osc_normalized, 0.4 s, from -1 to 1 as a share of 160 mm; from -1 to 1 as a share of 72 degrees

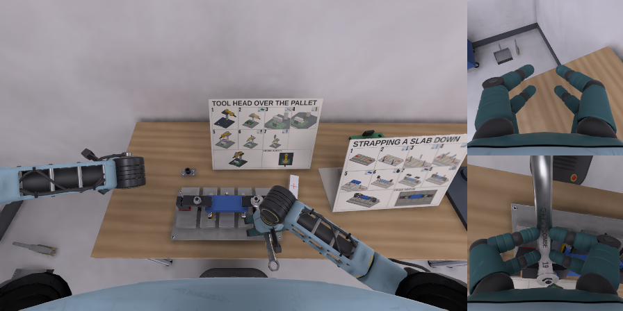R 286 -97 897, -1 3 -100, -16 99 3, 9, tips 19 -14 107, 19 12 108, -19 13 108, -19 -14 107. L 414 389 1029, 32 69 -65, 91 -42 0, 30, tips 18 23 131, 19 -23 131, -19 -23 131, -19 23 131. Base. Head 0 57. Camera 122 0 1588, 54 0 -84, 0 -100 0

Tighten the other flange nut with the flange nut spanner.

[-0.005, 0.147, 0.000, 0.006, 0.000, -0.193, 1.00, 0.000, 0.000, 0.000, 0.000, 0.000, 0.000, 0.000, 0.000, 0.000, 0.000, 0.000, 0.000, 0.000, 0.000, 0.000, 0.000, 0.000, 0.000, 0.46, 0.000, 0.000, 0.000, 0.000, 0.000, 0.000, 0.000, 0.000, 0.000, 0.000, 0.000, 0.000, 0.000, 0.000, 0.000, 0.000, 0.000]
